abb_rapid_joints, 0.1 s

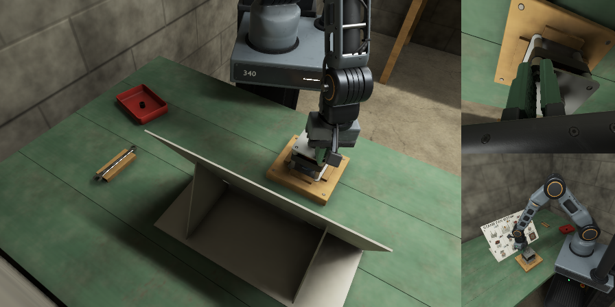R joints -22 34 115 0 31 -166, 442 151 914, 0 0 -100, 14 -99 0, 9. Torso joints 568. Base. Camera 967 16 1465, -66 -10 -74, -16 99 1
MoveAbsJ [-21.5,34.1,114.8,0.0,30.9,-166.2], vmax, fine, tool0;
g_MoveTo 8.9;
Set_torso [568.5];
Set_base [0.0,0.0,0.0];

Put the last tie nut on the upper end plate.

MoveAbsJ [-21.5,34.3,114.6,-0.1,31.0,-154.2], vmax, fine, tool0;
g_MoveTo 0.0;
